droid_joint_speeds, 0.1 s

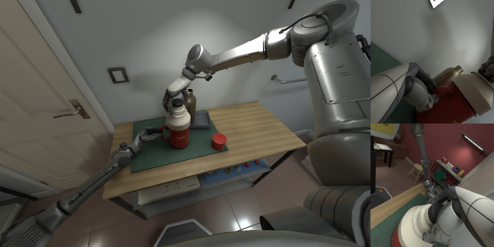R joints 103 52 -115 86 -20 53 92, 598 -71 1123, -1 1 -100, -28 96 1, 62, tips 12 10 134, 27 88 135, 8 89 135, -11 83 132. L joints 20 38 -44 107 77 -3 53, 602 35 964, 1 -100 -1, -100 -1 0, 8, tips 17 -39 133, 26 -62 136, 7 -63 135, -11 -63 131. Torso joints 797. Base. Head -11 46. Camera 135 -16 1497, 68 -14 -72, -19 -98 0

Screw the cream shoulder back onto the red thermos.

[0.00, 0.02, 0.00, 0.02, 0.00, -0.01, 0.00, 0.54, 0.000, 0.000, 0.000, 0.000, 0.000, 0.000, 0.000, 0.000, 0.000, 0.000, -0.065, -0.019, -0.03, -0.03, 0.04, 0.01, -0.03, -0.04, 0.00, 1.00, 0.000, 0.000, 0.000, 0.000, 0.000, 0.000, 0.000, 0.000, 0.000, 0.000, 0.000, 0.000, 0.000, 0.000, 0.000, 0.00, 0.00, 0.00]
